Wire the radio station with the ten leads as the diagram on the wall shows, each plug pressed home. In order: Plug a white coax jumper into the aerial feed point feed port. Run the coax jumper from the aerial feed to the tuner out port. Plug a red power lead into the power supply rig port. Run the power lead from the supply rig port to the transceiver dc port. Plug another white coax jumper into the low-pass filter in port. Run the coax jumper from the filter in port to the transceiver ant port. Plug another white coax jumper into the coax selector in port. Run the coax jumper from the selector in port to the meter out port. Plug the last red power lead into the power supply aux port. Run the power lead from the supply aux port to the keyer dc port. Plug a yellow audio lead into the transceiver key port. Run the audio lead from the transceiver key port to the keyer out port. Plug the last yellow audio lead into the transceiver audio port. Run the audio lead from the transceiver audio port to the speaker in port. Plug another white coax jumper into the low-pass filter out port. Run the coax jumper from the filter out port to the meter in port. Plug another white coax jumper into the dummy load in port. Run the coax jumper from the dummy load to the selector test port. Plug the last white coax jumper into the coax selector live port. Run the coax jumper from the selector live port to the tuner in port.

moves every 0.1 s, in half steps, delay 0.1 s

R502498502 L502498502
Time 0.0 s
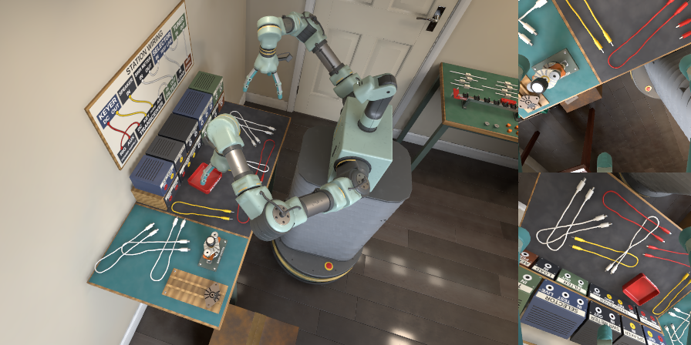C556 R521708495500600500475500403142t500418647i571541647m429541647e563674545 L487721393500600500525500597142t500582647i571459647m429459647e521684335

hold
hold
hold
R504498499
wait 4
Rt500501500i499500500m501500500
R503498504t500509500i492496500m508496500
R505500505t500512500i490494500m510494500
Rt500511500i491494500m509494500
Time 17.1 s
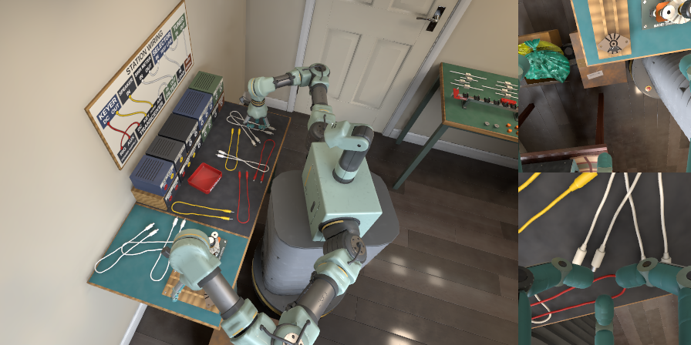C556 R517780503501600500592500538024t500480632i517510632m483510632e583719526 L473720306500600500496500600142t500582647i571459647m429459647e522684261

R506586499
R506580499
R506564499e493510499
R504546498501500502500
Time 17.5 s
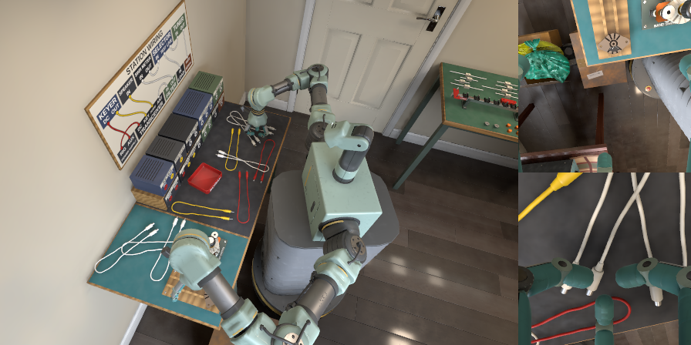C556 R517794503501600500592499538024t500480632i517510632m483510632e582720526 L473720306500600500496500600142t500582647i571459647m429459647e522684261

R502528499
R501516497
hold
R502502499
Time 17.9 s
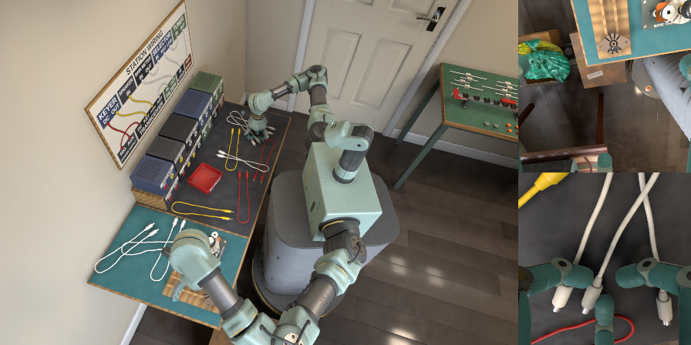C556 R517797503500600500592500538024t500480632i517510632m483510632e581721526 L473720306500600500496500600142t500582647i571459647m429459647e522684261

R502498499
hold
hold
hold
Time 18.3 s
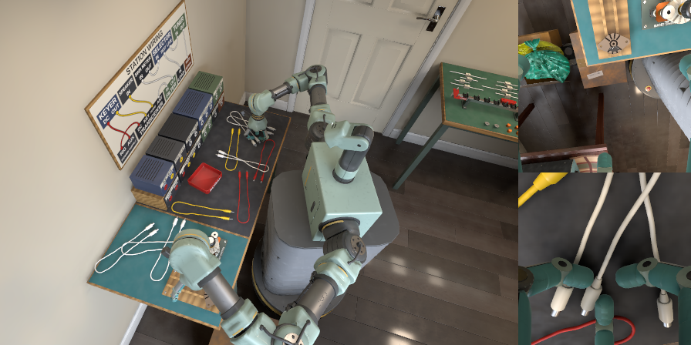C556 R517797503500600500593500538024t500480632i517510632m483510632e582721526 L473720306500600500496500600142t500582647i571459647m429459647e522684261

hold
R502498499
R502500499
R502502499
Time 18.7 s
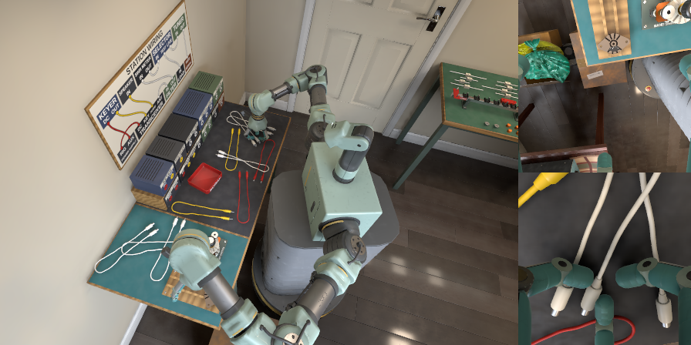C556 R517797503500600500593500538024t500480632i517510632m483510632e582721526 L473720306500600500496500600142t500582647i571459647m429459647e522684261

R502504499
R502504499498500501500
R502504499
R502504499
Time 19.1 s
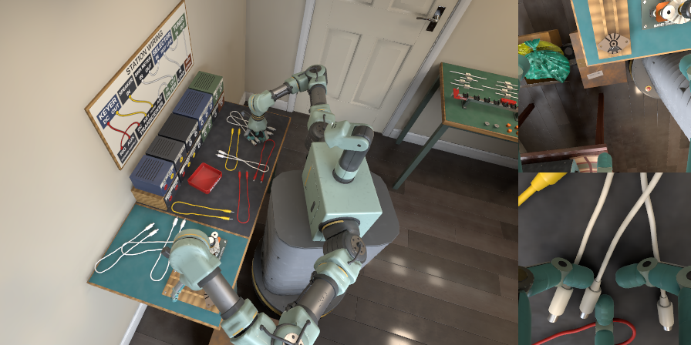C556 R517798503500600499593501538024t500480632i517510632m483510632e582721526 L473720306500600500496500600142t500582647i571459647m429459647e522684261

R502504499t500500501
R502496499
Rt500499501
hold
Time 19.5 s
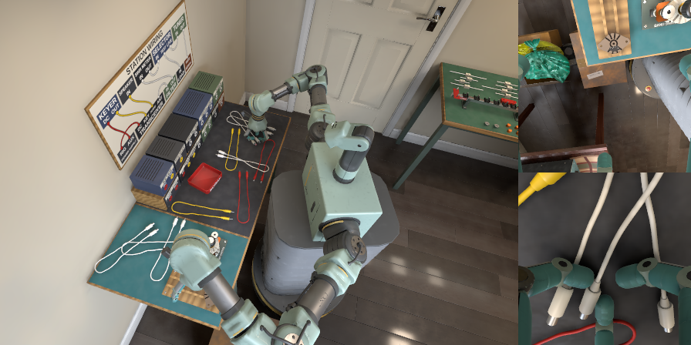C556 R517798503500600499593501538024t500480633i517510632m483510632e582721526 L473720306500600500496500600142t500582647i571459647m429459647e522684261

hold
hold
hold
hold
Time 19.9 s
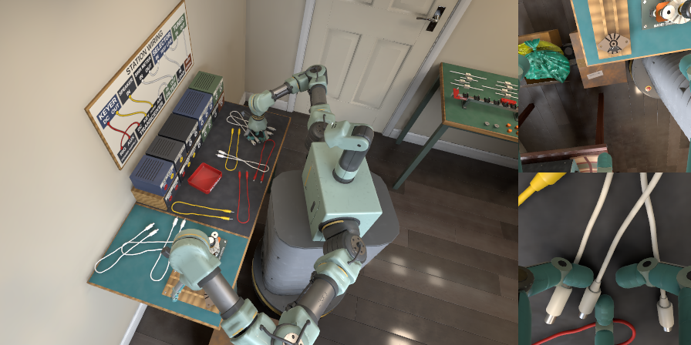C556 R517798503500600499593501538024t500480633i517510632m483510632e582721526 L474720306500600500496500600142t500582647i571459647m429459647e522684261

hold
R501498497t500505500i496498500m504498500
hold
Rt500505500i496498500m504498500
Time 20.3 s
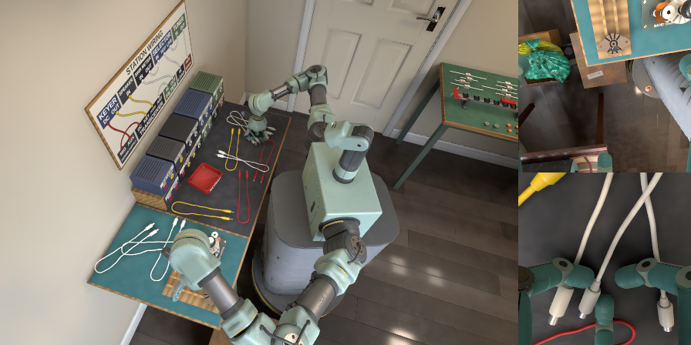C556 R517798503500600499593501538017t500484633i515508632m485509633e582721526 L473720306500600500496500600142t500582647i571459647m429459647e522684261

Rt500502500i496498500m504497500
Rt500499500i496498500m504497500
Ri496498500m505497500
Ri496497500m500500499
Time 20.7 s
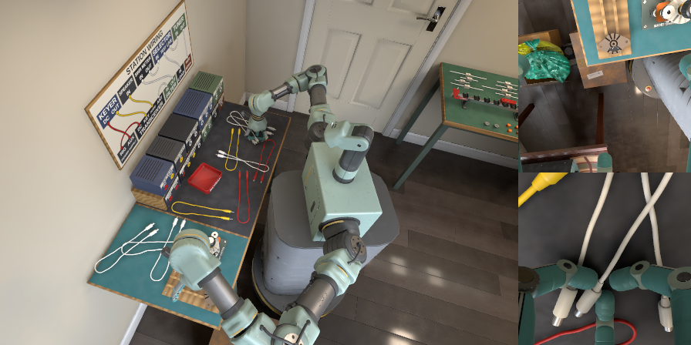C556 R517798502500600499593501538012t500483633i510506633m489507633e582721526 L474720306500600500496500600142t500582647i571459647m429459647e522684261

Ri496497500
Ri496497500
Ri495498500
Ri495498500
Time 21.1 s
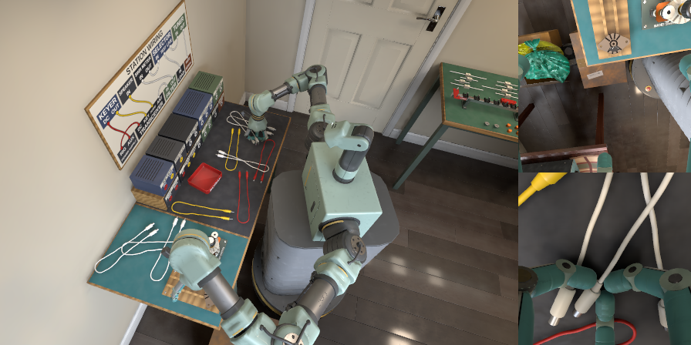C556 R517798503500600499593501538010t500483633i506503633m487508632e582721526 L473720306500600500496500600142t500582647i571459647m429459647e522684261

Ri495498500
Ri495497500
Rt500504498i497498497m503498498
Rt500508496i493495493m508495495
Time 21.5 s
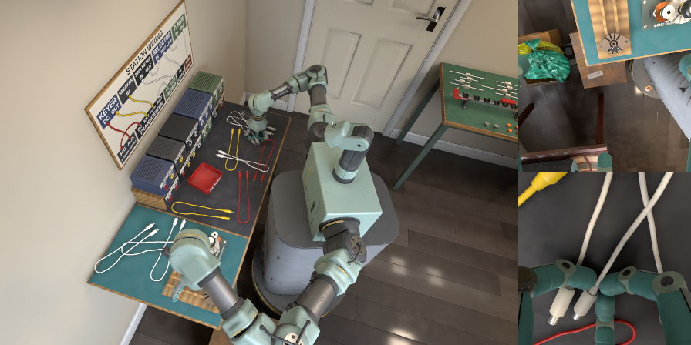C556 R517798503500600499593501538005t500484632i502502633m488507632e582721526 L473720306500600500496500600142t500582647i571459647m429459647e522684261

Rt500511494i490494489m512493492
R502496499t500507496i492495493m508495495
R502490499t500506497
R502480499t500506497
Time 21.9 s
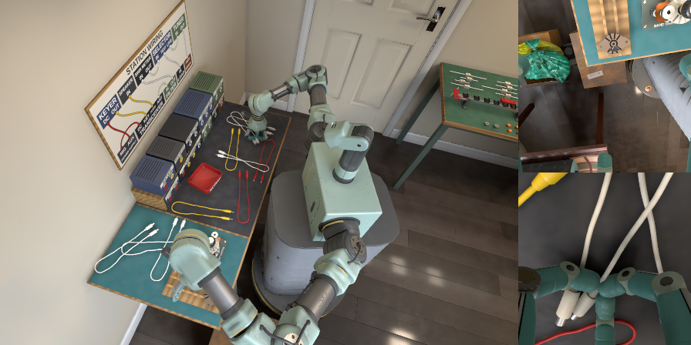C556 R517798503500600499593501538001t500487631i501501631m491506630e582721526 L473720306500600500496500600142t500582647i571459647m429459647e522684261

R502468499i492495493
R502458499m507495496
R502452499
R502458499
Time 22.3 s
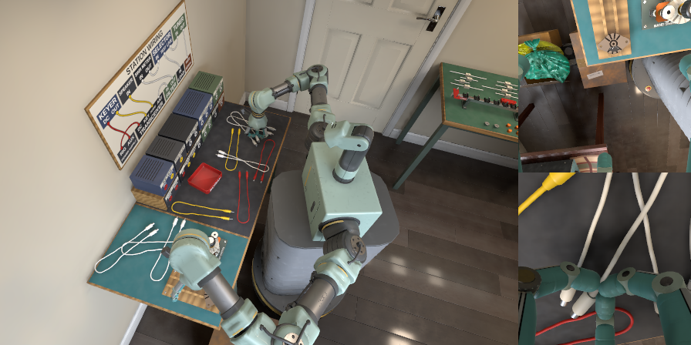C556 R517792503500600499593501538001t500487632i501502632m491506631e583720526 L473720307500600500496500600142t500582647i571459647m429459647e522684261

R502472499t500507496
hold
Ri491494493
hold
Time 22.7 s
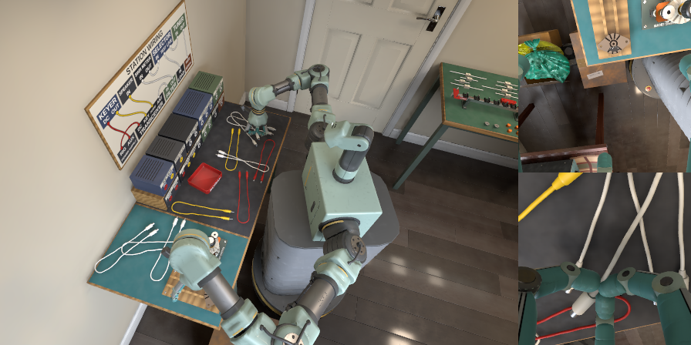C556 R517789503500600499593501538001t500487632i501501632m491506631e583720526 L473720306500600500496500600142t500582647i571459647m429459647e522684261

hold
R502488499502500499500t500510494i487492488m511493491
R502478499t500512493i485491486m513492489
R502458499503504501500m514492489
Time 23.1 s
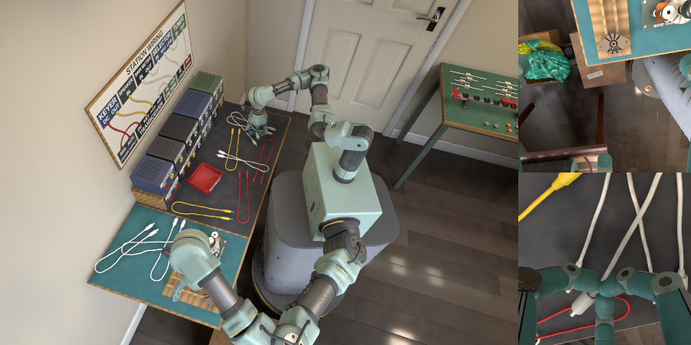C556 R517787503500600500593500538000t500489631i500500631m491504631e583720526 L473720307500600500496500600142t500582647i571459647m429459647e522684261

R500440500501508502500
R497420504503522505500t500510493
R493408508502536508500i486492486e504496500
R489404514503556514500
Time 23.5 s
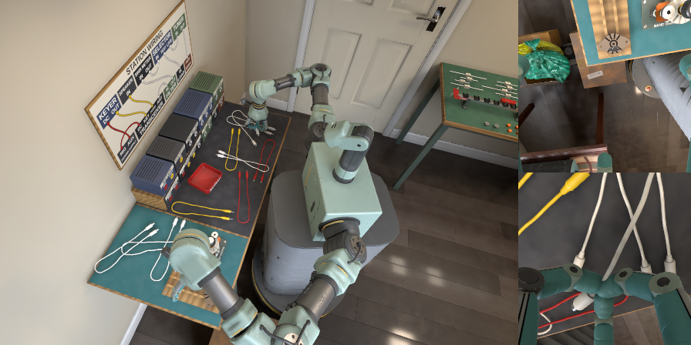C556 R516774504497600501597503524000t500490631i500500631m491504631e585718526 L473720306500600500496500600142t500582647i571459647m429459647e522684261

R486404518502570517500t500511493i485491485m516492488
R485406523499584521500t500513491i483490482m518491485
R483408524496592524500t500514490i481489480m519490483
R481408525493594526500t500503498i494496495m506497497e502488499
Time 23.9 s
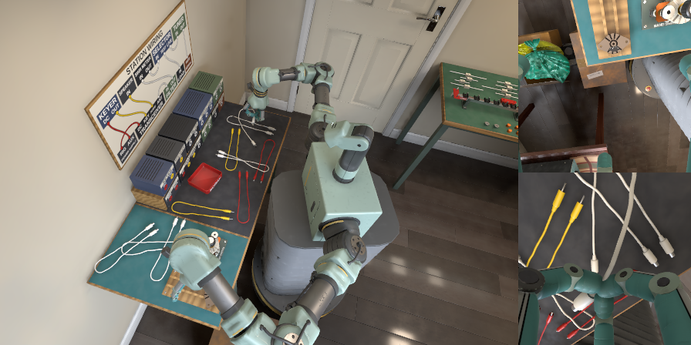C556 R513760507487599504598514482000t500490631i500500631m491505631e587716525 L473720306500600500496500600142t500582647i571459647m429459647e522684261

R481408525491594527500t500509494i487492488m513493490e502490499
R481408525487594529500t500515489i481488478m520489482e493488499
R481410525484594530500
R481410525482594531500i480488478
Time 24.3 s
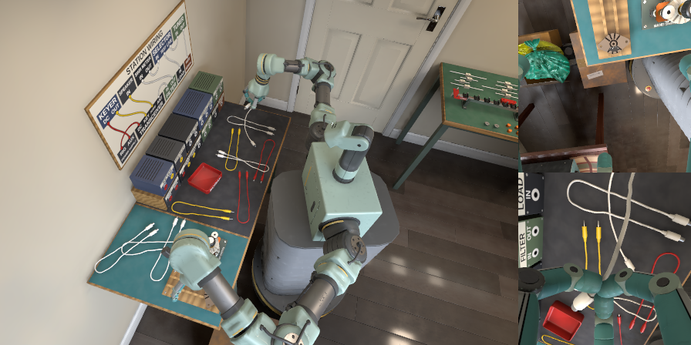C556 R509744512474596509570525433000t500490631i500500632m491504631e587714525 L473720306500600500496500600142t500582647i571459647m429459647e522684261

R482408522477590531500
R485402514476584534500t500515489
R488396503477576536500e487486502
R493386486481564538500e479484502
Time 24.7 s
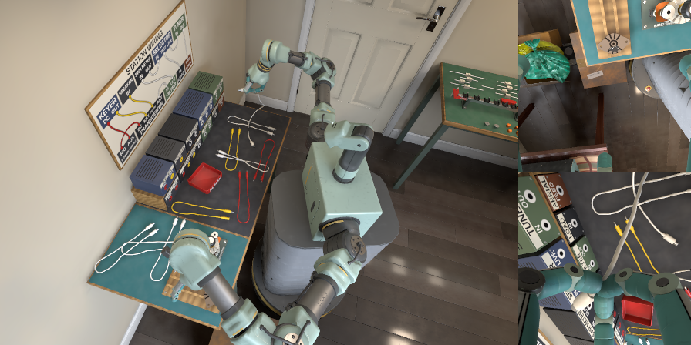C556 R506728515461591513523523405000t500490631i500500632m491504631e586711525 L473720307500600500496500600142t500582647i571459647m429459647e522684261

R499380471484552539500e474482502
R505392464490536534500e470486503
R507412465493522528500
R507426468496514524500
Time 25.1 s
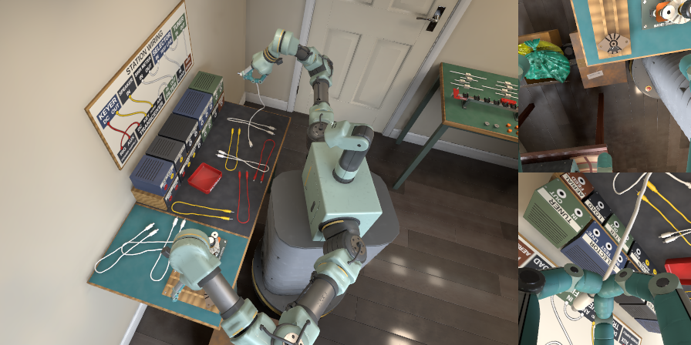C556 R505708510445582518493517402000t500490631i500500632m491504631e582708526 L473720306500600500496500600142t500582647i571459647m429459647e522684261

R507432470497512521500
R507432468499512521500
R508428467497510521500t500512491i483490483m517491486e488462495
R507424465498510523500t500511493i485491486m515492489e515446490
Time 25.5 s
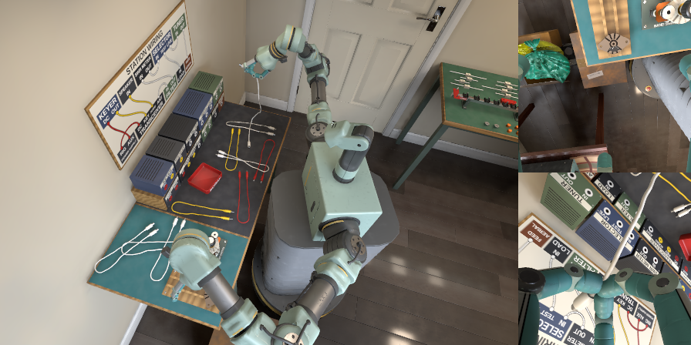C556 R506697505437575521485514402000t500490631i500500632m491504631e578704525 L473720307500600500496500600142t500582647i571459647m429459647e522684261

R507418465496510524500t500512492i485491484m516492487e537432484
R507410463498510528500t500513491i483490482m518490485
R504400462497510530500t500515489i481488479m520489482
R497414475498508528500t500516488i480488477m521489481
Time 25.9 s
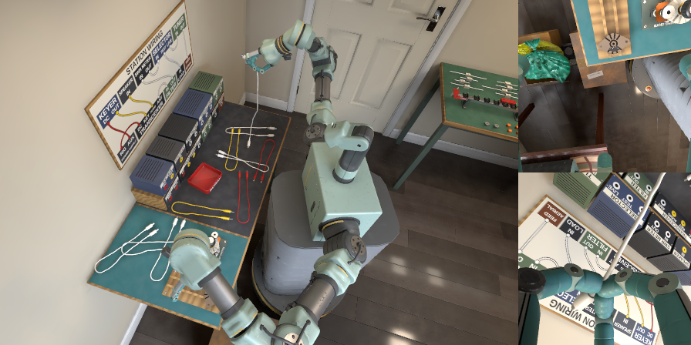C556 R506681499428565524476509403000t500490631i500500632m491505631e585692522 L474720306500600500496500600142t500582647i571459647m429459647e522684261

R490446494499506521500
R486498522498502510500
R483546548496502497500
R484570559496500491500e439598530
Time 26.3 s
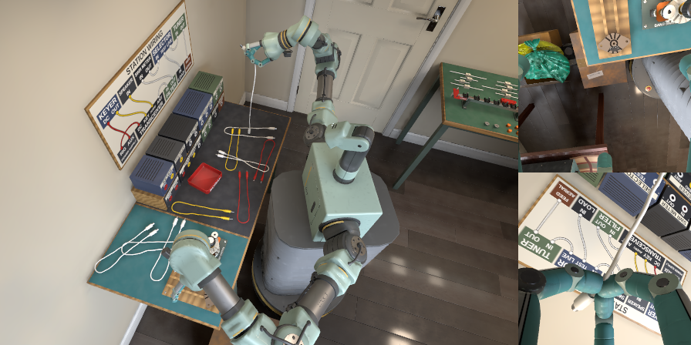C556 R504682503425562525474507404000t500490631i500501632m491505631e583693523 L473720306500600500496500600142t500582647i571459647m429459647e522684261

R486568554497500488500t500514490i482489481m519490484e440588523
R490554543497500490500t500515489i481488479m520489482e461568515
R493546535497500490500t500515488i480488477m521488481e495542507
R496544533497500490500e523524502
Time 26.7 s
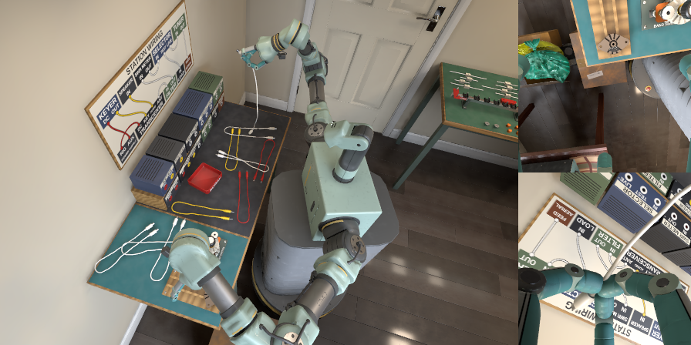C556 R501691510428566523475506403000t500490632i500501632m491505631e577706526 L473720307500600500496500600142t500582647i571459647m429459647e522684261

R494562543497500486500t500512491i483490483m517491486e552508497
R491590560495502480500t500511492i485491485m516492488e566508494
R489618568492500475500e564512493
R490636567491500473500t500513491i483490483m517490486e548518494
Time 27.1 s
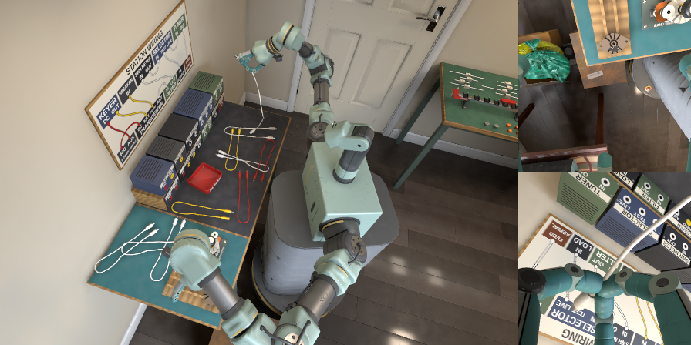C556 R499708521437575520475506403000t500490632i500501632m491505632e587708525 L474720306500600500496500600142t500582647i571459647m429459647e522684261

R493646559490500471500t500514490i481489480m519489483e531518496
R498650550490500471500t500516488i480488477m521488481e519518497
R499654543490500469500e509518500
R501654539491500469500
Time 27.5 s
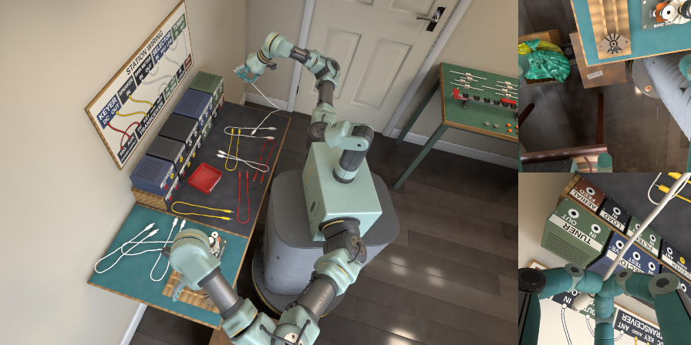C556 R499735530451586515476504403000t500490632i500501632m491505632e592712524 L473720307500600500496500600142t500582647i571459647m429459647e522684261

R501656538491500469500
R501656538491500469500
R498652537490500471500e461512508
R495648536491502473500
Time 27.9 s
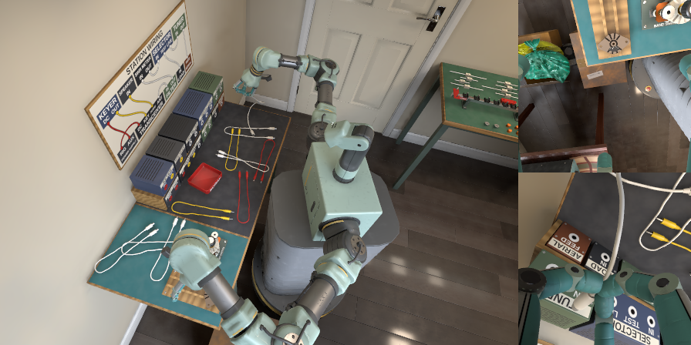C556 R499759536466593510477503403000t500490632i500501632m491505632e588713525 L473720307500600500496500600142t500582647i571459647m429459647e522684261

R487638533493502477500
R477628531496500482500
R466610526498500487500
R458592523499500494500
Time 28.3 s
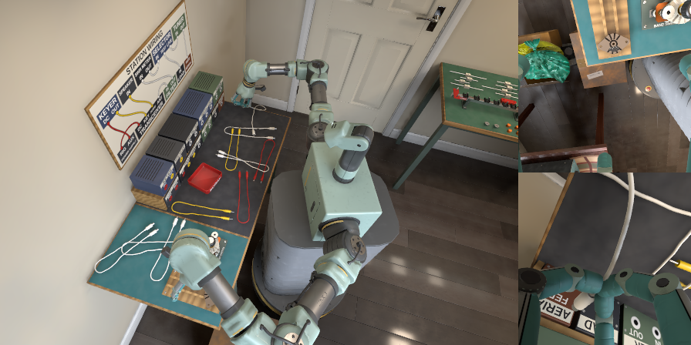C556 R495782541478597507477502403000t500490632i500501632m491505632e578715526 L473720307500600500496500600142t500582647i571459647m429459647e522684261

R455570517
R458550514
R467532510
R477516507t500514490i481488480m520489483
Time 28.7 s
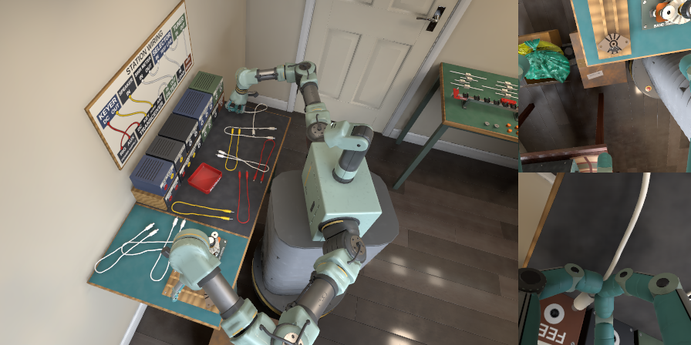C556 R487794544479598507477502403000t500490632i500501632m491505632e567718526 L473720307500600500496500600142t500582647i571459647m429459647e523684261

R487506504t500511492i485490485m516492488
hold
hold
R501496497m516491487
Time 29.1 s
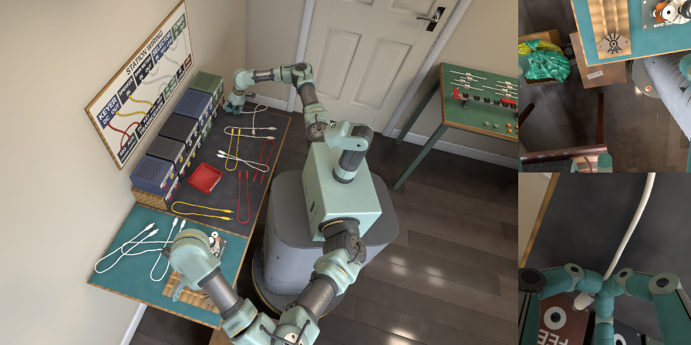C556 R486795545479597507477502403000t500490632i500501632m491505632e565719526 L473720307500600500496500600142t500582647i571459647m429459647e523684261

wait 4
R503494501
R502492504
R501490506
R501488506
R501486506
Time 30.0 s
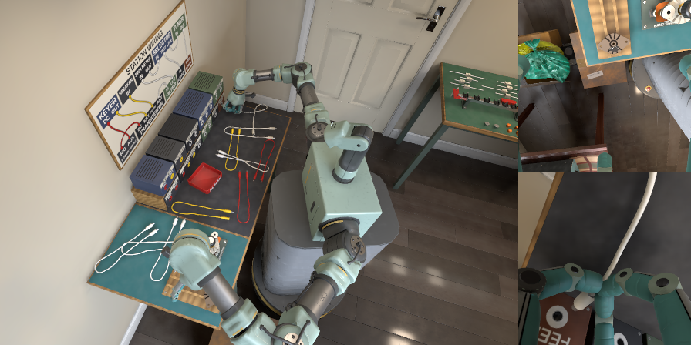C556 R486794546479597507477502403000t500490632i500501632m491505632e565718526 L473720307500600500496500600142t500582647i571459647m429459647e523684261

R502486508
R500486509
R501486511
R500486509
